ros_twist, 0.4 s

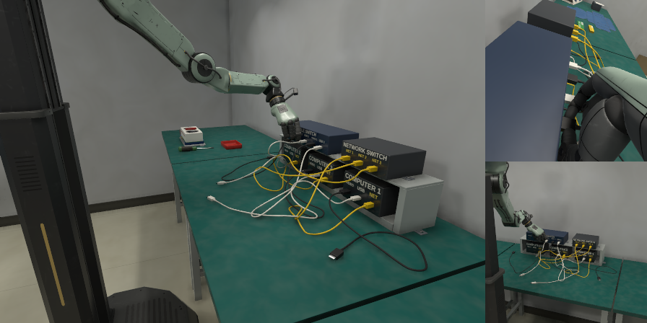R 744 66 950, 29 -3 -96, -19 -98 -2, 4, tips 17 40 128, 24 72 131, 8 54 76, -14 52 67. Base. Camera 207 -922 1211, 28 91 -30, 95 -30 -2

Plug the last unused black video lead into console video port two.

twist: {linear: {x: 0.005, y: 0.004, z: 0.002}, angular: {x: 0.00, y: 0.00, z: 0.00}}
gripper: {position: 0.000}
thumb: {thumb_x: 0.000, thumb_y: 0.000, thumb_z: 0.000}
index: {index_x: 0.000, index_y: 0.000, index_z: 0.000}
middle: {middle_x: 0.000, middle_y: 0.000, middle_z: 0.000}
ring: {ring_x: 0.000, ring_y: 0.000, ring_z: 0.000}
cmd_vel: {linear: {x: 0.000, y: 0.000}, angular: {z: 0.000}}
